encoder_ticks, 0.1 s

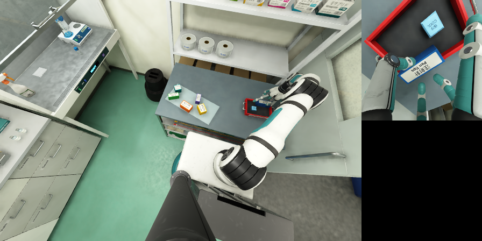R joints 27 73 53 2 54 -34, 683 -315 80, 0 3 -100, 100 9 1, 52, tips 0 -34 147, 109 -35 133, 20 28 147, -21 28 146, -109 -36 133. Torso joints 861. Base. Camera -2 201 932, 34 11 -93, 30 -95 0
2361,2883,2651,2072,2663,1664,52,0,-34,147,109,-35,133,20,28,147,-21,28,146,-109,-36,133,861,0,0,2048

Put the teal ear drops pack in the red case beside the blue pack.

2336,2815,2741,2073,2642,1676,71,0,-44,147,112,-36,130,27,36,147,-27,37,146,-112,-36,129,861,0,0,2048
